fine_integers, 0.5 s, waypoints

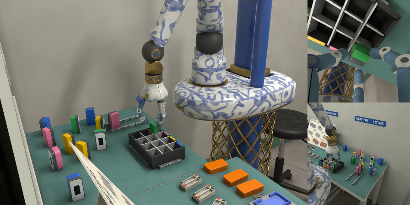R 360 89 87, 0 -4 -100, 1 -100 4, 42, tips 0 -29 146, 25 15 146, -25 15 146. Base. Camera 791 946 553, -41 -83 -38, -89 46 -4
35958,8947,8707,31059,178,-76,4195,0,-2853,14606,2538,1454,14629,-2514,1474,14641,0,0,0

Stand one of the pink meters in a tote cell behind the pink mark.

43946,4737,10751,29907,8471,100,4718,0,-3153,14606,2738,1554,14629,-2714,1574,14641,-9,16,1
